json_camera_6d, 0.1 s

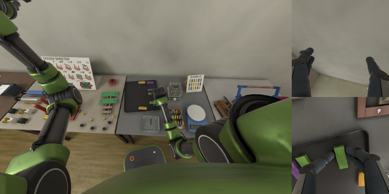R 86 43 874, -4 56 82, -6 82 -57, 29, tips 0 -24 145, 12 22 146, -12 23 147. L -499 -397 320, -39 -89 24, -22 34 91, 126, tips 0 75 145, 12 -74 147, -12 -74 147. Base. Head -14 57. Camera 781, 0 -54 -84
{"right": {"position": [0.086, 0.043, 0.874], "rotation": [0.997, 0.073, -0.006, -0.064, 0.822, -0.566], "gripper": 0.029, "thumb": [0.000, -0.024, 0.145], "index": [0.012, 0.022, 0.146], "middle": [-0.012, 0.023, 0.147]}, "left": {"position": [-0.499, -0.397, 0.320], "rotation": [0.895, -0.303, 0.328, -0.220, 0.339, 0.915], "gripper": 0.126, "thumb": [0.000, 0.075, 0.145], "index": [0.012, -0.074, 0.147], "middle": [-0.012, -0.074, 0.147]}, "base": [0.000, 0.000, 0.000], "head": [-0.242, 0.994]}

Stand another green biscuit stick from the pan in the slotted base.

{"right": {"position": [0.088, 0.038, 0.867], "rotation": [0.973, 0.208, 0.102, -0.110, 0.802, -0.587], "gripper": 0.030, "thumb": [0.000, -0.025, 0.145], "index": [0.012, 0.023, 0.146], "middle": [-0.012, 0.023, 0.147]}, "left": {"position": [-0.499, -0.397, 0.320], "rotation": [0.895, -0.303, 0.327, -0.219, 0.339, 0.915], "gripper": 0.126, "thumb": [0.000, 0.075, 0.145], "index": [0.012, -0.074, 0.147], "middle": [-0.012, -0.074, 0.147]}, "base": [0.000, 0.000, 0.000], "head": [-0.240, 0.994]}
